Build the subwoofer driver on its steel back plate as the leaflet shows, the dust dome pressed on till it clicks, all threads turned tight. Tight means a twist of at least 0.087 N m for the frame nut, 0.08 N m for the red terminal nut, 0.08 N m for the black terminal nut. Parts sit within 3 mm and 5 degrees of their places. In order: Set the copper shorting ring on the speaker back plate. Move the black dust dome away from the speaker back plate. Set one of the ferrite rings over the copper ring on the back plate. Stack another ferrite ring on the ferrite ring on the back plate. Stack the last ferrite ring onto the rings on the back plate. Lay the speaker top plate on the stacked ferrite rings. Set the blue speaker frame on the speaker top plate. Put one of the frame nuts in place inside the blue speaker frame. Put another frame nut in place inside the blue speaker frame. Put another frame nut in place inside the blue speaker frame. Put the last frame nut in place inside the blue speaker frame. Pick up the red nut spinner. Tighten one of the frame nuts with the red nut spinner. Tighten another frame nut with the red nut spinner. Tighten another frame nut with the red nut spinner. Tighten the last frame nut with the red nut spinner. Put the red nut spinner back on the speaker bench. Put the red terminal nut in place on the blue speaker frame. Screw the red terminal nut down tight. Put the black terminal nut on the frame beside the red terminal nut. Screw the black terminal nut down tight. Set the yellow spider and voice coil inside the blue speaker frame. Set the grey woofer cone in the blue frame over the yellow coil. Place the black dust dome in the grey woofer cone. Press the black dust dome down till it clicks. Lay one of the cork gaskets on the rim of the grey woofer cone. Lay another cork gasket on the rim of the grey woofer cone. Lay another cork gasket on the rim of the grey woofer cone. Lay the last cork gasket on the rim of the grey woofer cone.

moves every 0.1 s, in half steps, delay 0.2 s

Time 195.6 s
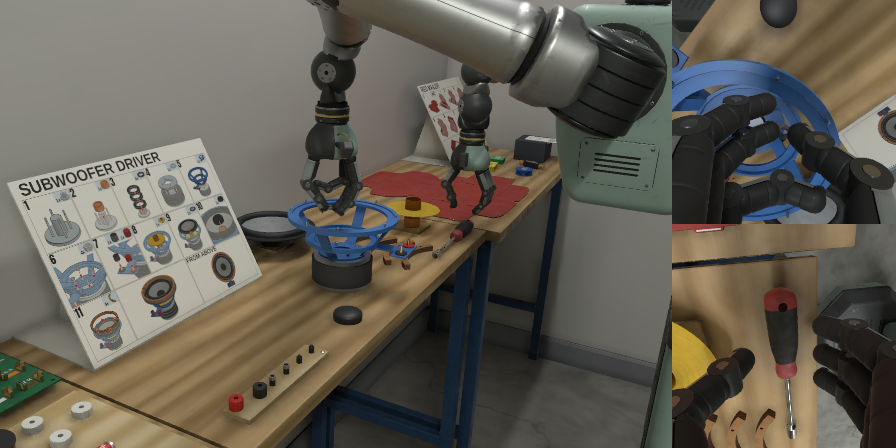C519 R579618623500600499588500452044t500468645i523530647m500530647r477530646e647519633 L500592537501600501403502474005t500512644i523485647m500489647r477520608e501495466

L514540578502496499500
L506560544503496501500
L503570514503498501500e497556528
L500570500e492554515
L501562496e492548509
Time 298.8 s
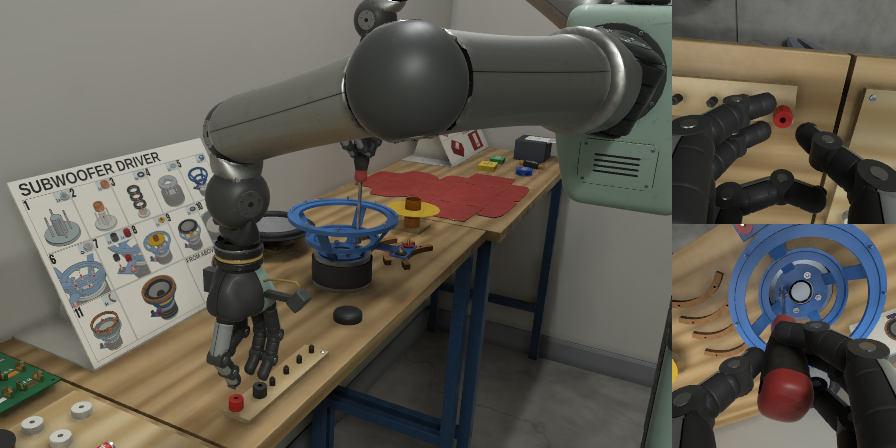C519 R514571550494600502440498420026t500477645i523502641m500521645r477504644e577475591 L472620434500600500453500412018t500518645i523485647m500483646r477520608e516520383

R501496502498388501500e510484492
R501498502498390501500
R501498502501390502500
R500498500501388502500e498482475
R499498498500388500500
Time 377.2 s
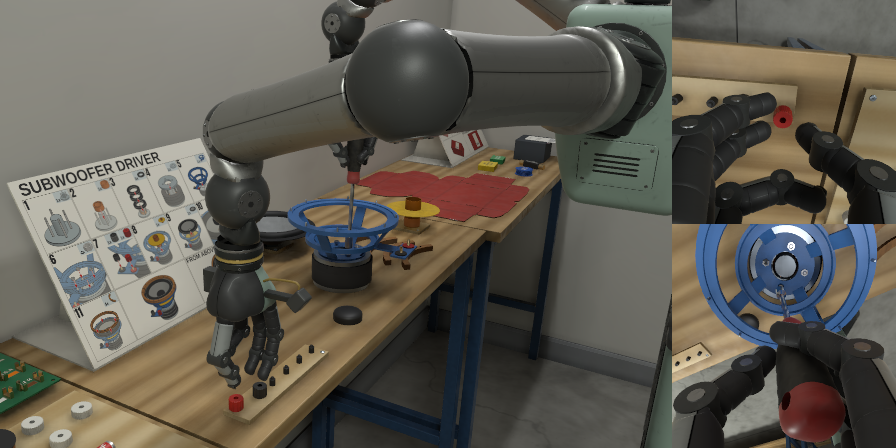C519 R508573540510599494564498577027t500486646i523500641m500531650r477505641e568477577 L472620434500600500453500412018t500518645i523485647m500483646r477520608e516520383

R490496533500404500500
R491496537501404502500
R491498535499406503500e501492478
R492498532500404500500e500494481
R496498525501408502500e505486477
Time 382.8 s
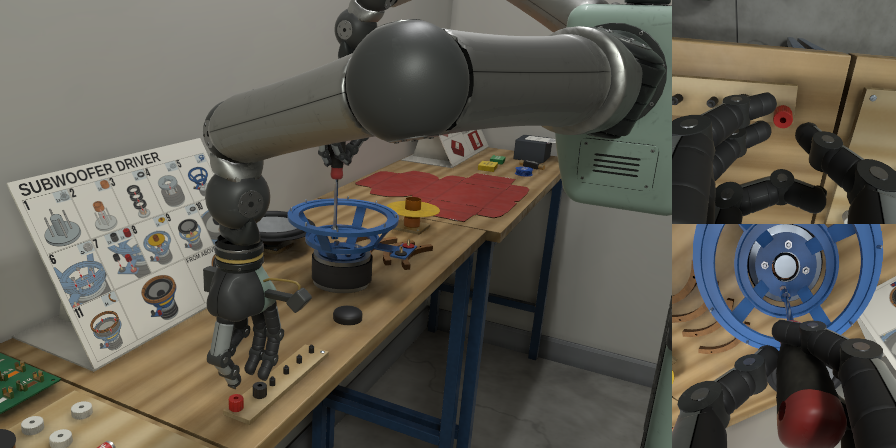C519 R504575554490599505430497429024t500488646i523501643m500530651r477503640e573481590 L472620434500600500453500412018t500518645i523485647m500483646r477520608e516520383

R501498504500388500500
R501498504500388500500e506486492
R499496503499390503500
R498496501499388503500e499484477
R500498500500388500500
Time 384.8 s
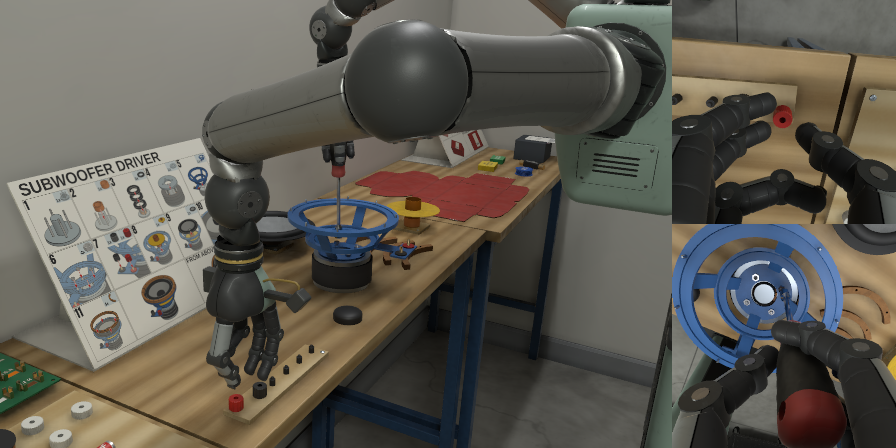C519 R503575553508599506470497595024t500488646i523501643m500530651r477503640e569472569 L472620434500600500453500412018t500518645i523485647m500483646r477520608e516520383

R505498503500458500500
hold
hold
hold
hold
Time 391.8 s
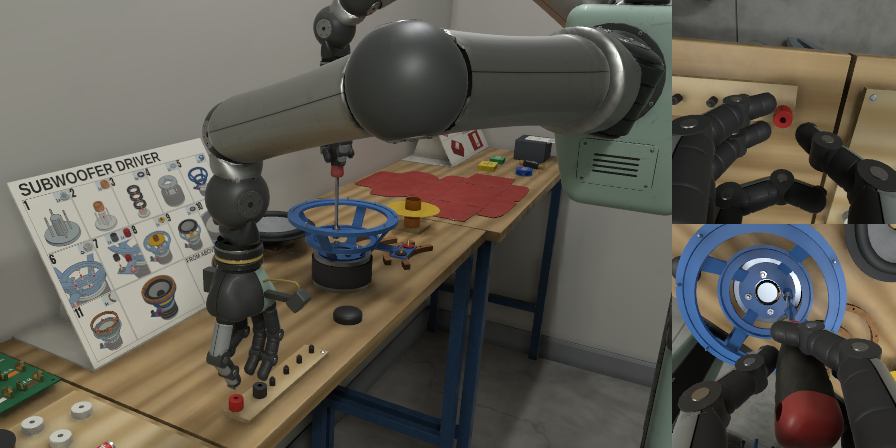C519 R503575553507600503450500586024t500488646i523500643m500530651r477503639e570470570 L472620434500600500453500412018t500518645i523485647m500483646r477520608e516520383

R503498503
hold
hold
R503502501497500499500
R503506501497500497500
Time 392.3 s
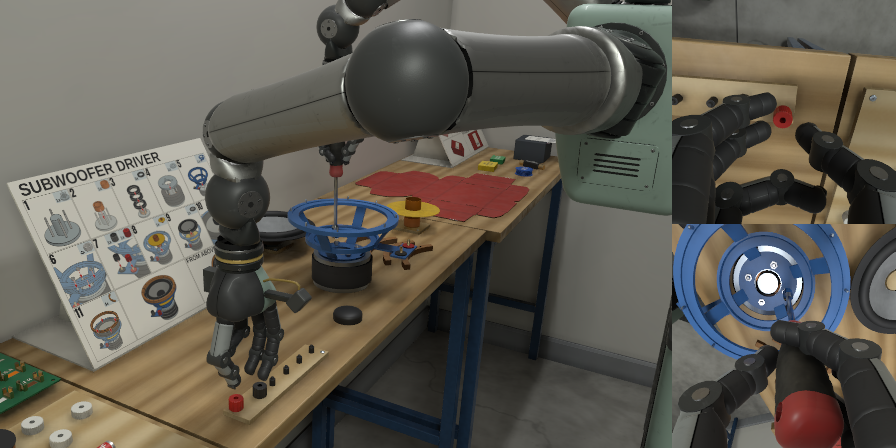C519 R503575553505600505427501569024t500488646i523500643m500530651r477503639e571469568 L472620434500600500453500412018t500518645i523485647m500483646r477520608e516520383

R503506503497500497500
R503504501497508499500
R503504501500548500500
R503506501500590500500
R501504502500610500500
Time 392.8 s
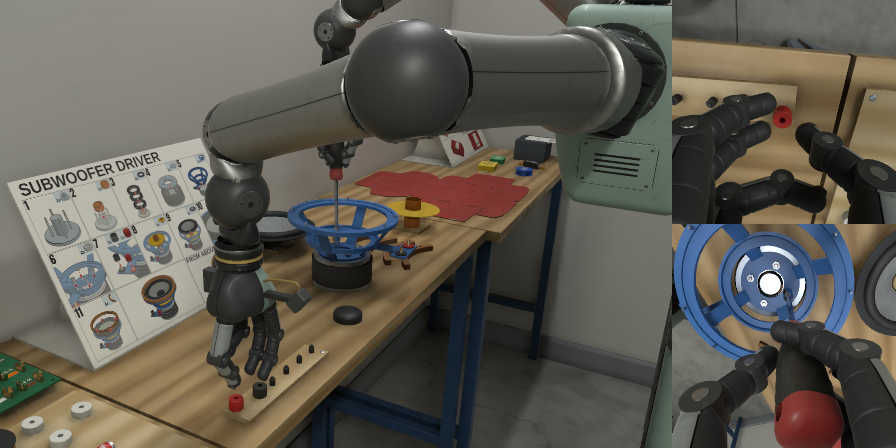C519 R503577553508600502432503574024t500488646i523500643m500530651r477503639e569472570 L472620434500600500453500412018t500518645i523485647m500483646r477520608e516520383

R501504504500610500500
R501504504500612500500
R501504504499614498500
R504504505499612498500
R504504505500612500500
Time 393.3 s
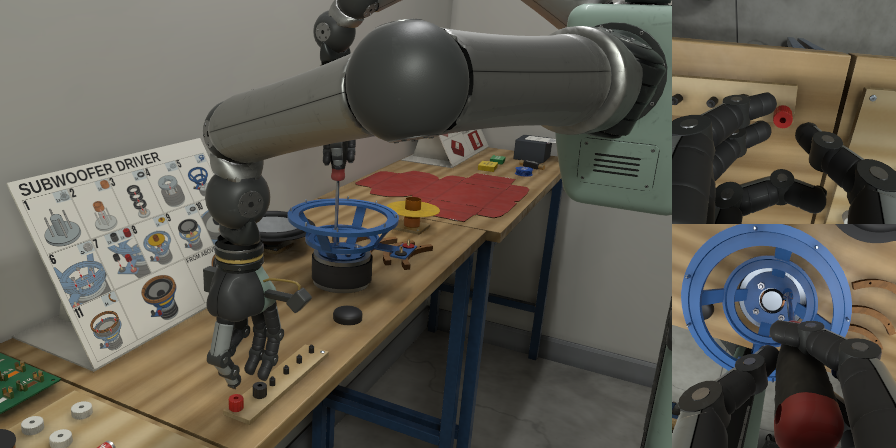C519 R502577553506600495529503596024t500488646i523500642m500529651r477503639e568480583 L472620434500600500453500412018t500518645i523485647m500483646r477520608e516520383

R506504504500612500500
R506504504499614498500
R506506504499614498500
R505506503499614498500e500524519
R505504503502610499500
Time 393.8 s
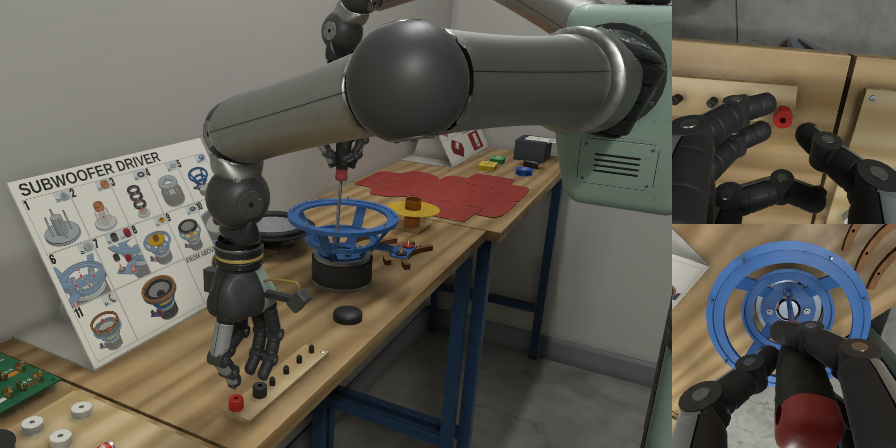C519 R502577554498600492598503520024t500488646i523500642m500529651r477503639e570488594 L472620434500600500453500412018t500518645i523485647m500483646r477520608e516520383

R507504502502608499500e499508504
R507504502500610500500e498502501
R507504502500610500500e497494492
R506504500500612500500e496484482
R508504497500612500500e494482477
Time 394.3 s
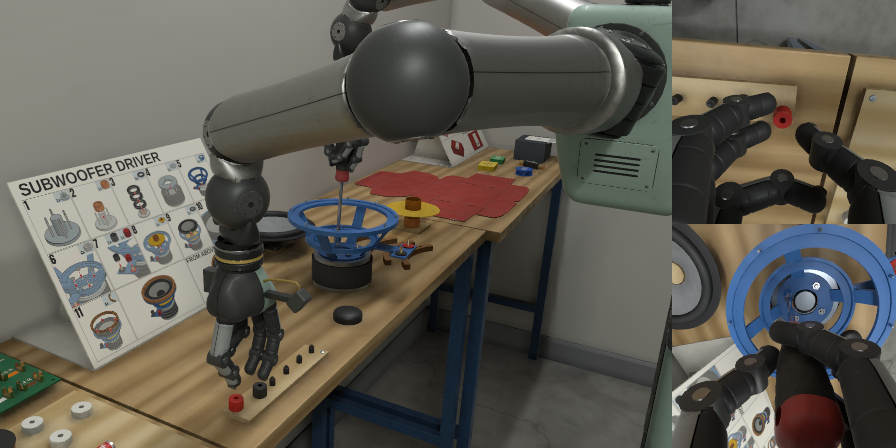C519 R503577555493600497566503425023t500488646i523499642m500529651r477503639e571489595 L472620434500600500453500412018t500518645i523485647m500483646r477520608e516520383

R508504497500612500500e490482472
R506502498502612499500e488488470
R506502498500614500500e485492469
R506504498500614500500e484496472
R506502498500612500500e484496472
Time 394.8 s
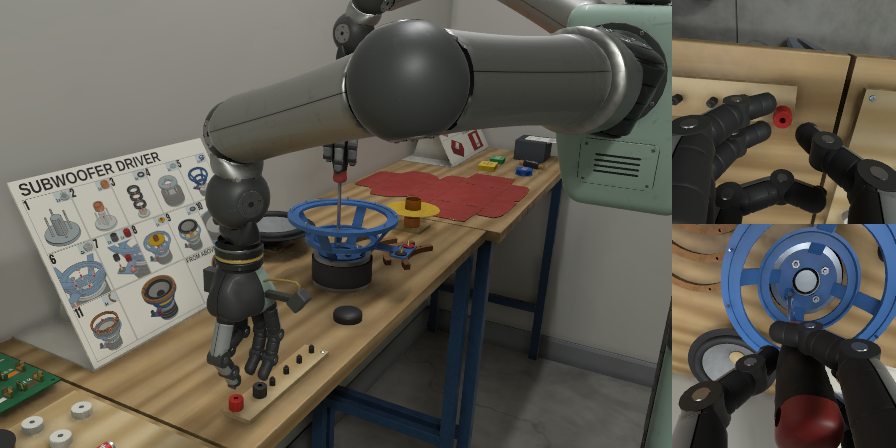C519 R504577554494600505466503406023t500488646i523499642m500529651r477503639e569484589 L472620434500600500453500412018t500518645i523485647m500483646r477520608e516521383

R503502497500614500500e485494467
R503504497500612500500e486498471
R503502497500614500500e483504476
R502502499499612498500
R500502500499608498500
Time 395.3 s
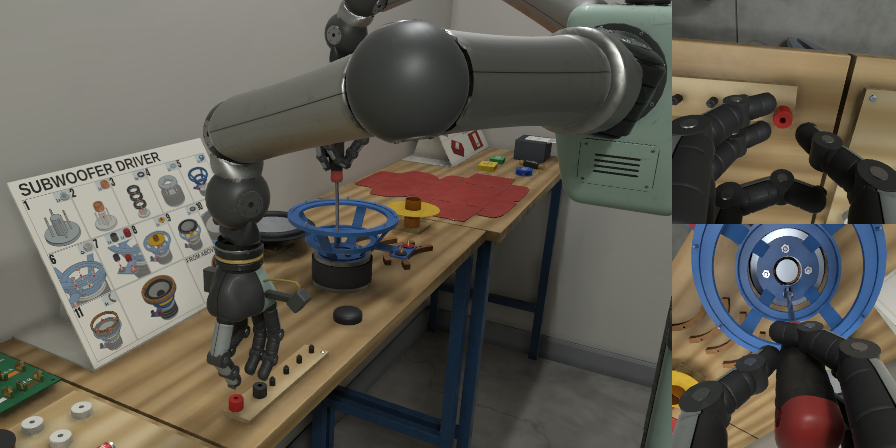C519 R504577553501600507401502485023t500488646i523499642m500529651r477503639e567483583 L472620434500600500453500412018t500518645i523485647m500483646r477520608e516520383

R503496501500572500500
R504490501500518500500
R506488500500460500500
R504492501501412502500
R505496503501392502500e511474490
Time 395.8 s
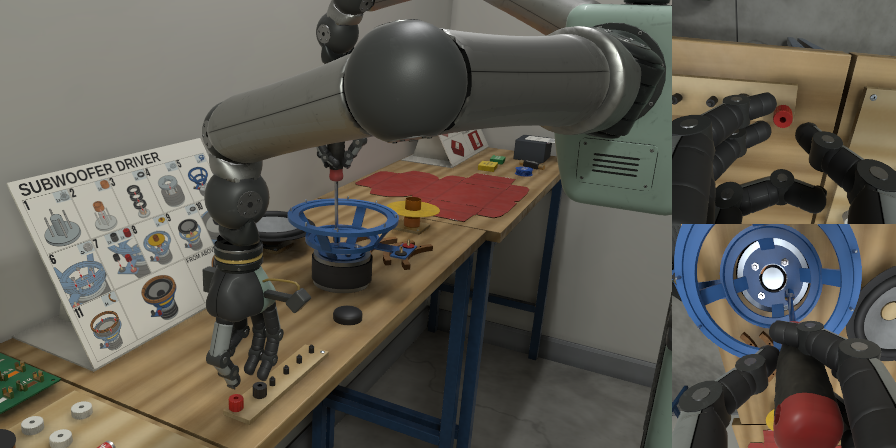C519 R504576553506600504409503541023t500488646i523499642m500529651r477503639e565486583 L472620434500600500453500412018t500518645i523485647m500483646r477520608e516520383

R506496504500388500500
R504498505500386500500e515472495
R502498506501388502500
R502498506499386503500
R503498503498388501500e516478497
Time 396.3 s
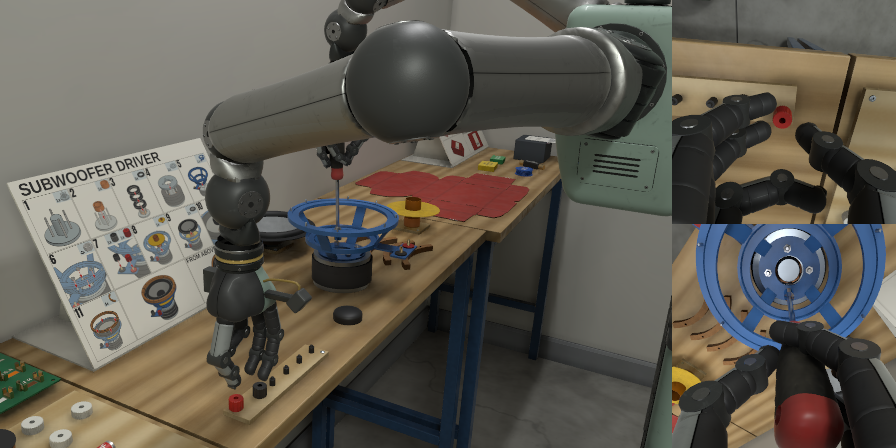C519 R504576554498600507418503443023t500488646i523499642m500529651r477503639e570478583 L472620434500600500453500412018t500518645i523485647m500483646r477520608e516520383

R501496504500388500500
R501496502501388502500
R501498502500388500500e512482492
R501498504500388500500
R499496503501386502500
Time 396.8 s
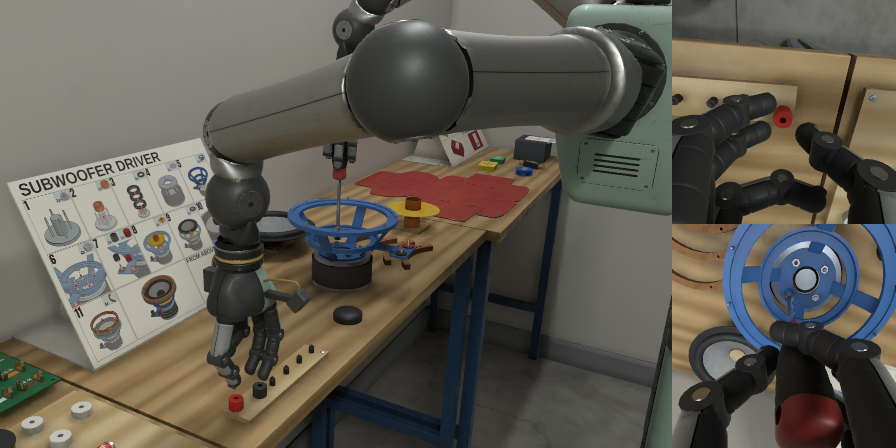C519 R503576554492600502510502401023t500488646i523499642m500529651r477503639e575472582 L472620434500600500453500412018t500518645i523485647m500483646r477520608e516520383

R498498501499388503500e502484480
R498498501500388500500
R500496500500390500500
R501498497501392502500e492504488
R501498497501394502500e488512496
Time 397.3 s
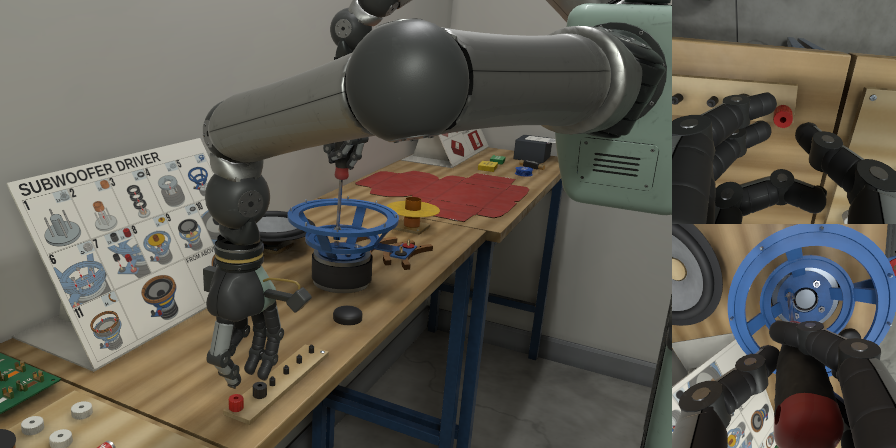C519 R502576554495600494592502461023t500488646i523499642m500529651r477503639e576467577 L472620434500600500453500412018t500518645i523485647m500483646r477520608e516520383

R502498499498392501500e484514495
R504498499500394500500e482512491
R503498497501394502500e483512487
R504498494501394502500e483510482
R506498498500392500500e482512485
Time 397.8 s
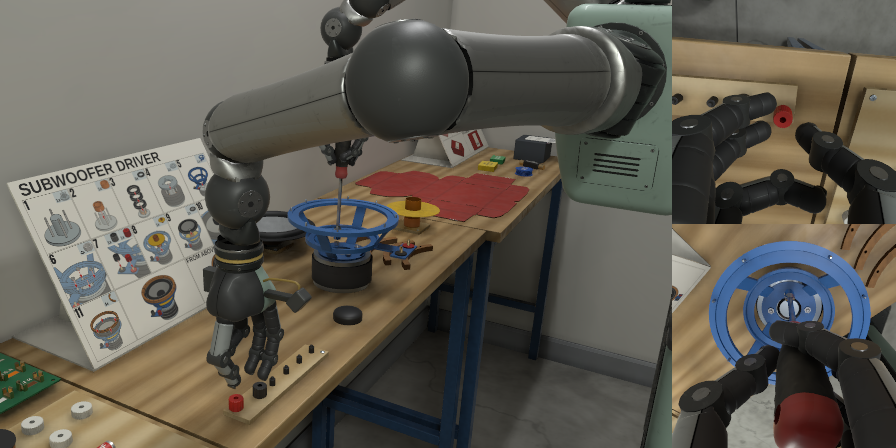C519 R502576554502600492582503558023t500488646i523499642m500529651r477503639e573470575 L472620434500600500453500412018t500518645i523485647m500483646r477520608e516520383

R506498498500388500500e481514487
R504498499501388502500e483518493
R506498498500386500500e485516492
R508498499500386500500
R506498500500386500500e501484464
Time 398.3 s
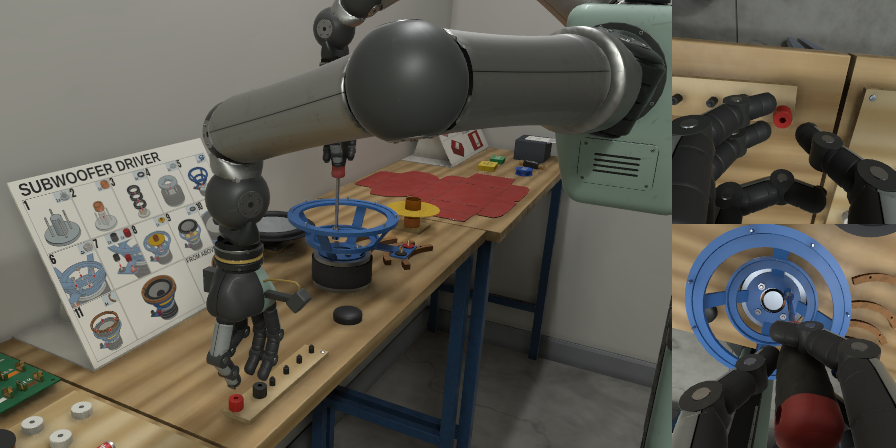C519 R503576553507600498491503600023t500488646i523499642m500529651r477503639e570473573 L472621434500600500453500412018t500518645i523485647m500483646r477520608e516520383

R506496500501412502500
R504496501500460500500
R505498503500490500500
R503498503
hold
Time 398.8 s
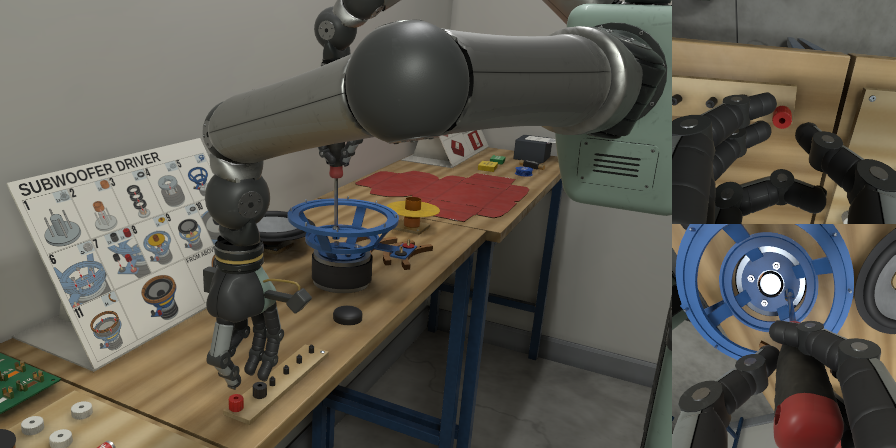C519 R504576553507600503427503569023t500488646i523499642m500529651r477503639e570469568 L472620434500600500453500412018t500518645i523485647m500483646r477520608e516520383

R503500501500500500500
R503506501
R503510501498526501500
R501510502498572501500
R501506504499602498500
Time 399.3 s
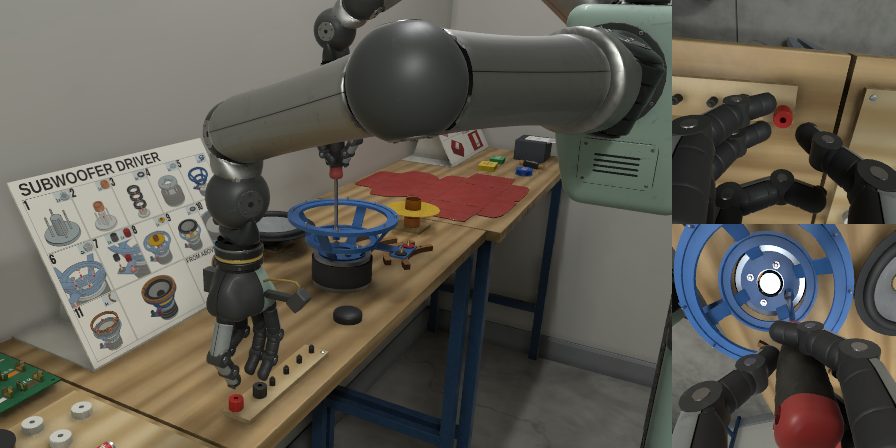C519 R503577553507600503429503570023t500488646i523499642m500529651r477503639e570471569 L472620434500600500453500412018t500518645i523485647m500483646r477520608e516520383

R503504503499612498500
R503504501500612500500
R503504503500614500500
R503506503499614498500
R503506503499614498500
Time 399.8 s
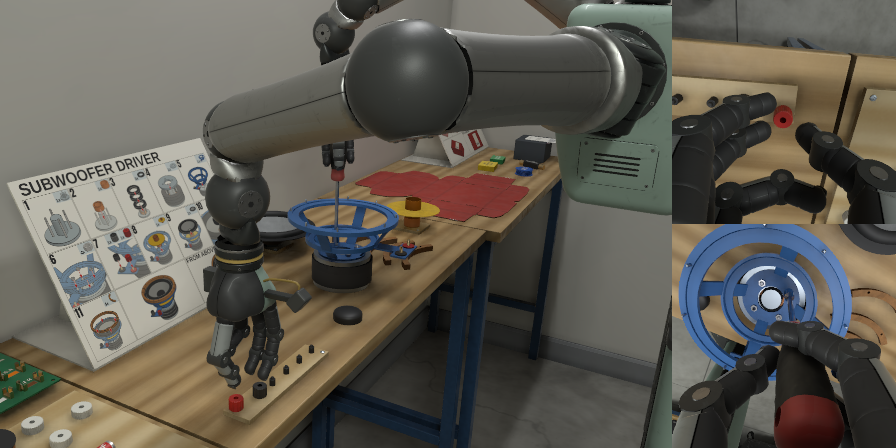C519 R503578553506600495517504598023t500489646i523499642m500529651r477503639e569478581 L472620434500600500453500412018t500518645i523485647m500483646r477520608e516520383

R504506505499614498500
R504506505500612500500
R506506504500614500500
R508504504499612498500e501526523
R507504502499612498500
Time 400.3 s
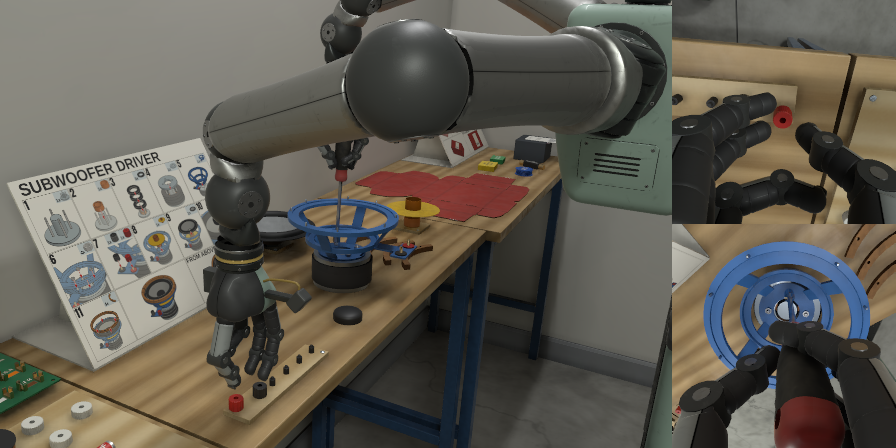C519 R502578554498600492595504531023t500489646i523499642m500529651r477502639e570487593 L472620434500600500453500412018t500518645i523485647m500483646r477520608e516520383

R506504500500614500500
R507504502502612499500e496508501
R507504502502608499500e497492491
R506504500500608500500e495488485
R506504500500612500500e493486479
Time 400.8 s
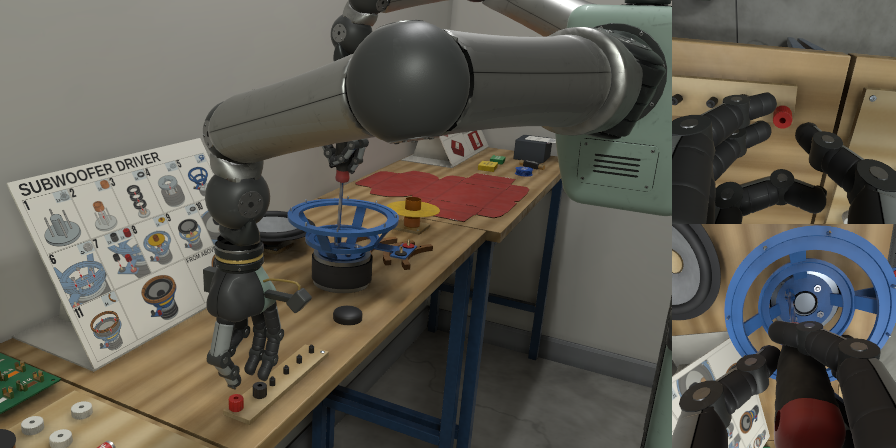C519 R503578555493600497573504432023t500489646i523499642m500529651r477502639e571490595 L472620434500600500453500412018t500518645i523485647m500483646r477520608e516520383

R506504500500612500500e490482472
R506504498500614500500e488486470
R506502498500614500500e485490469
R506502498500614500500e485490467
R506504498500614500500e485492467
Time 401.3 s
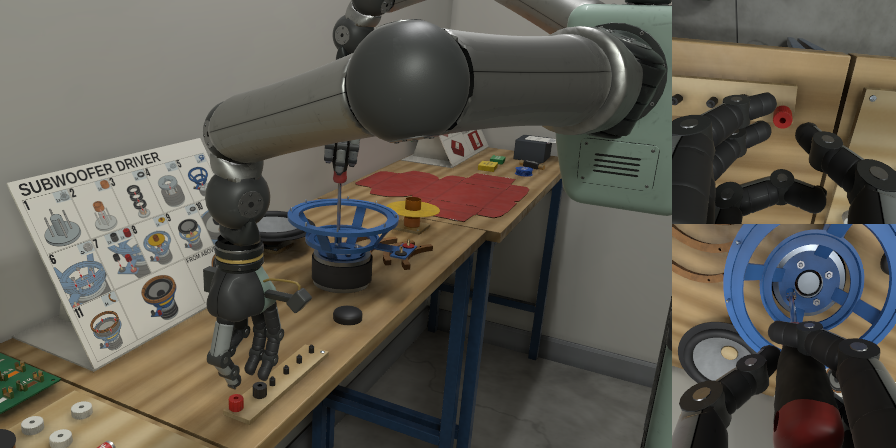C519 R504578554494600504477503403022t500489646i523499642m500529651r477502639e569485589 L472620434500600500453500412018t500518645i523485647m500483646r477520608e516520383

R505502496500612500500e483498470
R503502497500612500500e484500472
R501504497500614500500
R502504499499614498500
R504504499499612498500
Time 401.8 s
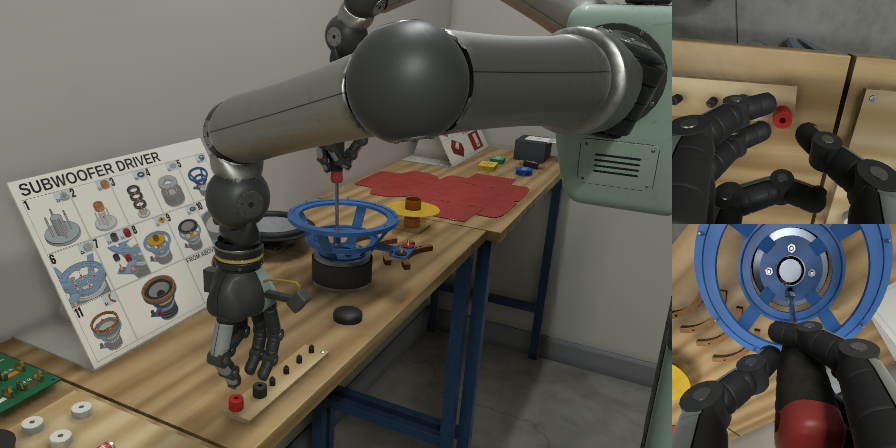C519 R504578554501600508404503474022t500489646i523499642m500529651r477502639e566485583 L472620434500600500453500412018t500518645i523485647m500483646r477520608e516520383

R504500499502592499500
R504492499502546499500
R504488501500490500500
R504490501498434501500e507476489
R505494503500400500500e511468488
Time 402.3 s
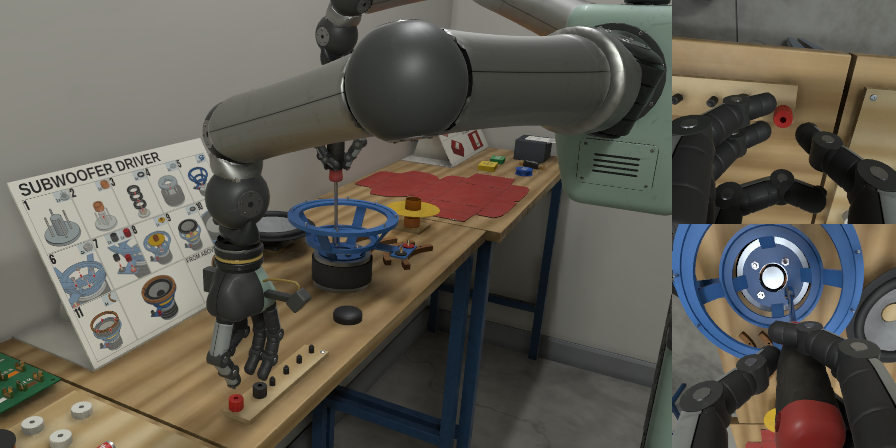C519 R504577553506600505410504544023t500489646i523499642m500529651r477502639e564489584 L472620434500600500453500412018t500518645i523485647m500483646r477520608e516520383

R507496502501390502500
R506498504500386500500
R502498506500388500500e516474497
R501498504498390501500
R503496503498388501500e519474500
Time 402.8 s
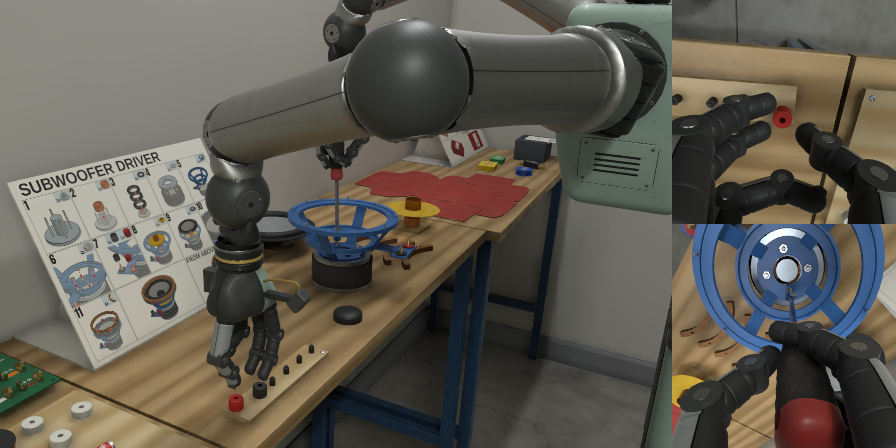C519 R504577554500600508412504452023t500489646i523499642m500529651r477503639e568481583 L472620434500600500453500412018t500518645i523485647m500483646r477520608e516520383

R502498506501386502500
R501498504501386502500
R501498502500388500500e513480496
R499496503500390500500
R500498500498386501500
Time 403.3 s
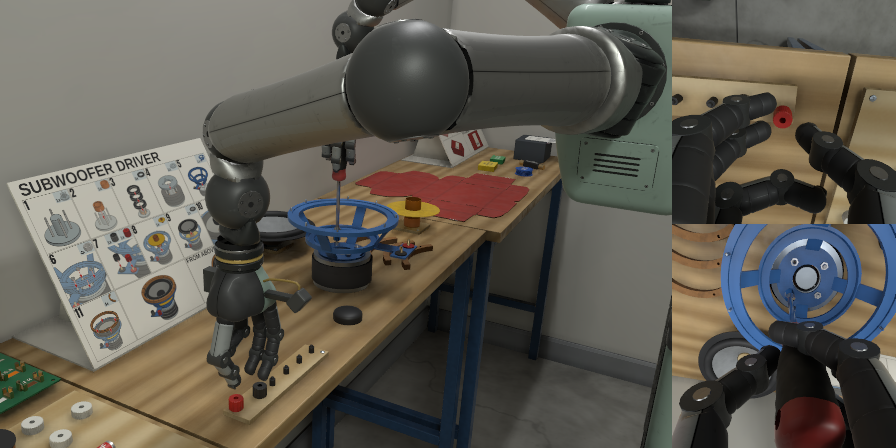C519 R503577554493600503500503400023t500489646i523499642m500529651r477503639e573474584 L472620434500600500453500412018t500518645i523485647m500483646r477520608e516520383

R500498500498386501500e508484487
R501496502501386502500
R500496500501386502500
R499496498500390500500
R501498497500392500500
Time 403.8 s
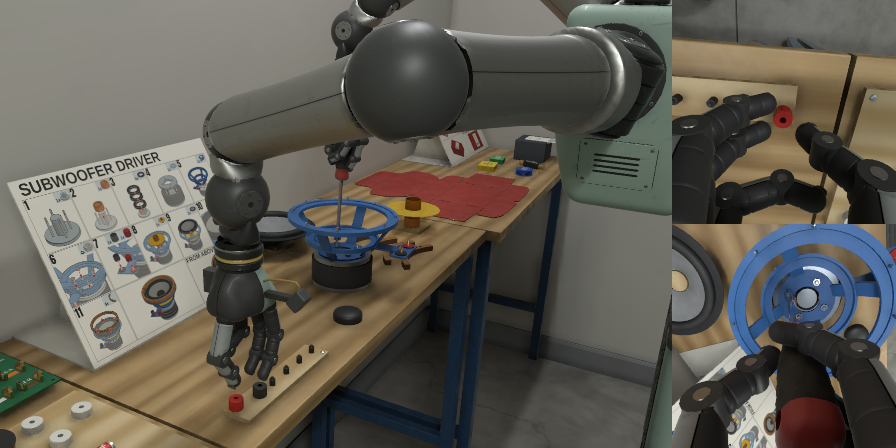C519 R503577554493600495588503453023t500489646i523499642m500529651r477502639e576470580 L472620434500600500453500412018t500518645i523485647m500483646r477520608e516520383

R502498499499392503500e489504487
R502498499499394503500e485512494
R504498499500394500500e483514493
R504498499501392502500e482512485
R505498496500394500500e483510482
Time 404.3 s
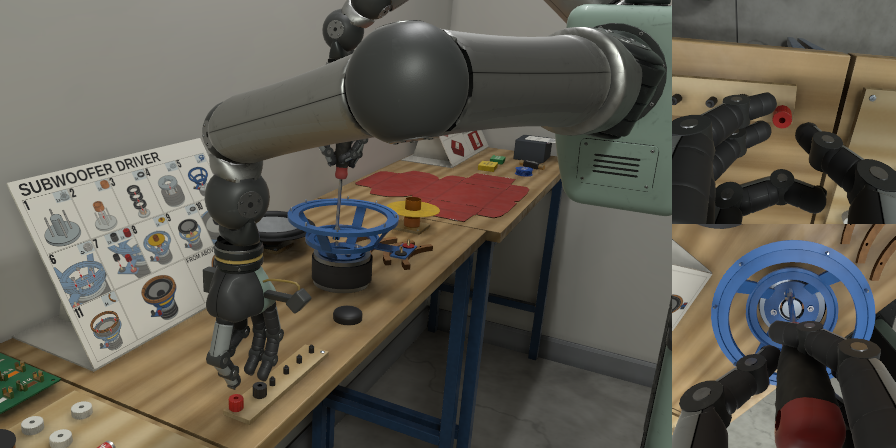C519 R502577554501600491586504551023t500489646i523499642m500529651r477502639e573470576 L472620434500600500453500412018t500518645i523485647m500483646r477520608e516520383

R505498496500392500500e482512483
R505498496501390502500e482516489
R506498500501390502500e484514491
R506498500500388500500
R506498500500388500500
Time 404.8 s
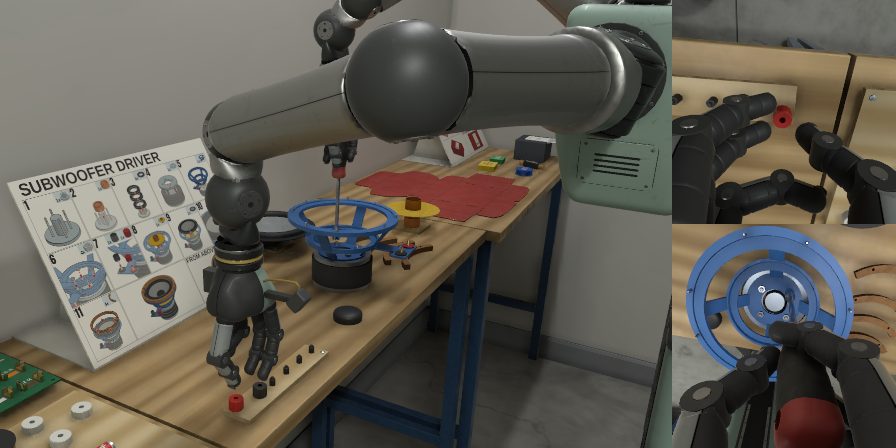C519 R503577553507600496501504600023t500489646i523499642m500529651r477503639e570472574 L472621434500600500453500412018t500518645i523485647m500483646r477520608e516520383

R506496500501394502500
R506496500501434502500
hold
hold
hold
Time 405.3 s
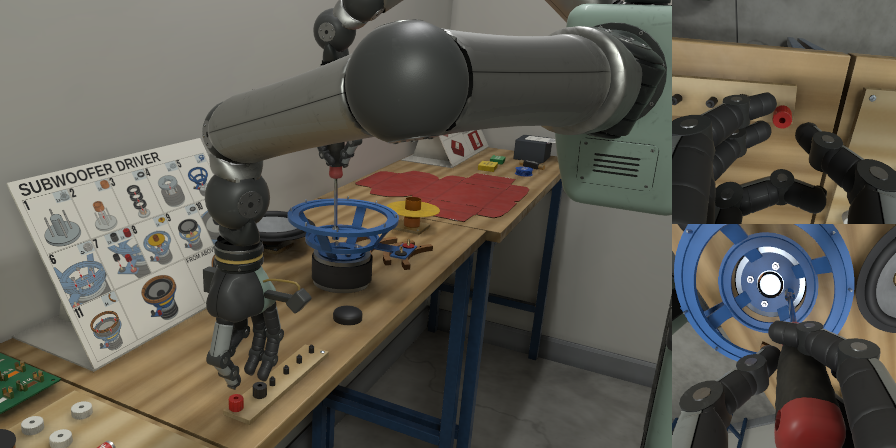C519 R504577553507600503427503569023t500489646i523499642m500529651r477502639e571468565 L472620434500600500453500412018t500518645i523485647m500483646r477520608e516520383

hold
R504498499500500500500
hold
R504498499499500498500
hold
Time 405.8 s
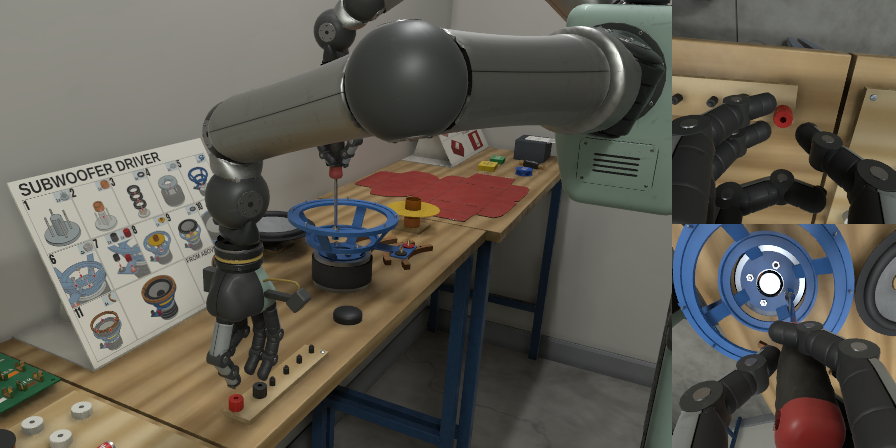C519 R504577553508600503428504569023t500489646i523499642m500529651r477502639e571468565 L472620434500600500453500412018t500518645i523485647m500483646r477520608e516520383

hold
hold
hold
R504504499499500498500
R504508499499506498500
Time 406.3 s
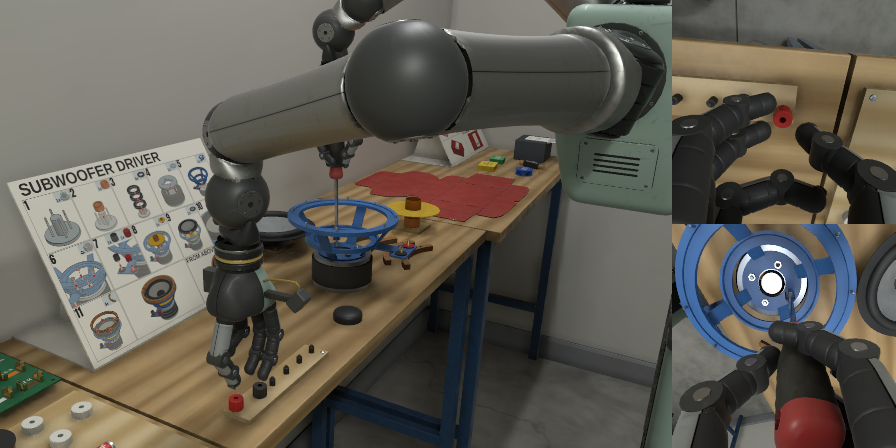C519 R504577553509600502428505569023t500489646i523499642m500529651r477502639e570468565 L472620434500600500453500412018t500518645i523485647m500483646r477520608e516520383

R503510501498544501500
R501510504498584501500e488536551
R501508504500600500500e485548562
R503506503499606498500
R503504503499604498500t500504499i500503500
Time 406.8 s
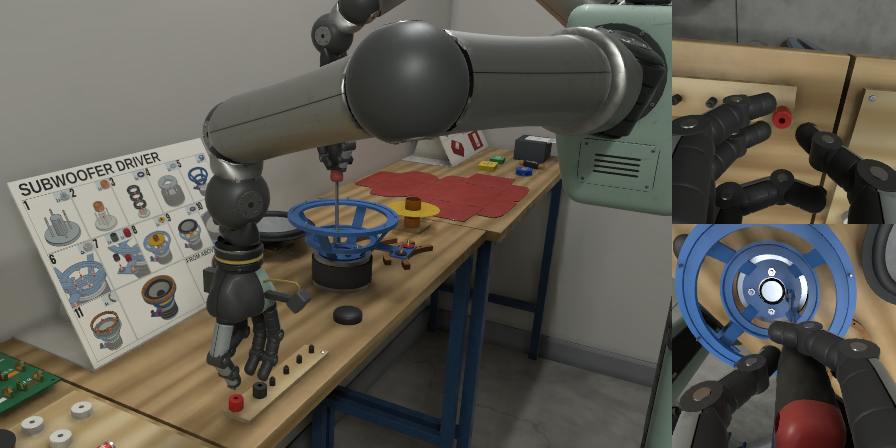C519 R503579553508600497472505596022t500490646i523499642m500529651r477502639e568475574 L472620434500600500453500412018t500518645i523485647m500483646r477520608e516520383

R503504503499604498500t500505499m500496500
R503502503500606500500
R506502504502604499500t500505499i500504500
R506504504499604498500t500505499m500495500
R505504503499606498500i500503501
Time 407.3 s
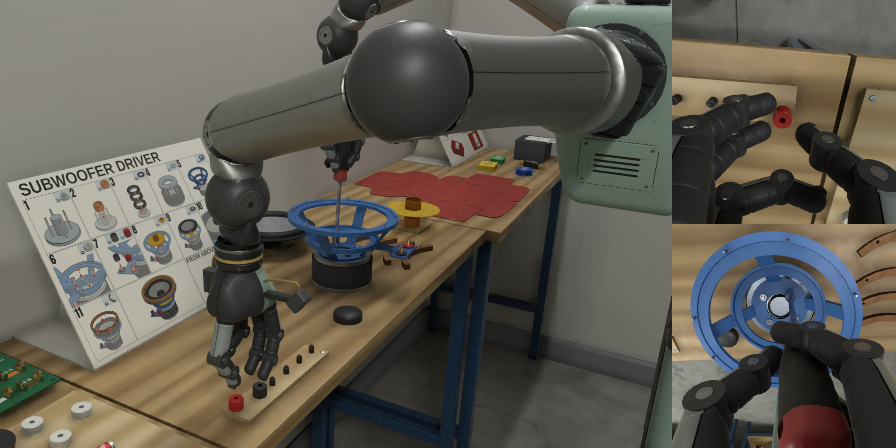C519 R503579553502600491564505576021t500491646i523501641m500530652r477503639e570483588 L472620434500600500453500412018t500518645i523485647m500483646r477520608e516520383

R505504503500604500500
R505504503502606499500e504516520
R508502504500606500500
R507502502500604500500
R507502502500606500500e493518504
